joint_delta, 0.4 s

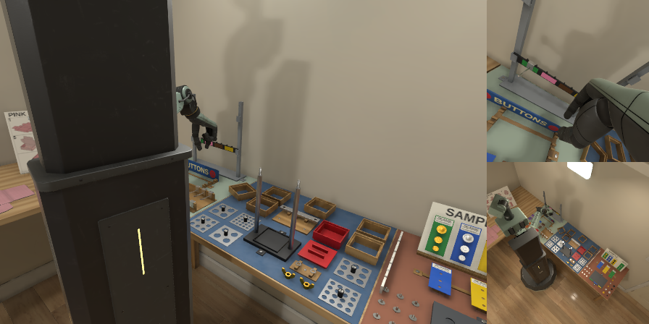R joints 60 11 97 -16 -75 27, 334 -510 174, 1 1 -100, 5 -100 -1, 9, tips 19 37 149, 21 76 150, 8 52 89, -13 48 80. Torso joints 777. Base. Camera -619 157 552, 67 -65 -36, -68 -73 4

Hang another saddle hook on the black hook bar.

R543376586519550467501t500500500i500500500m500500500r500500500 B500500500
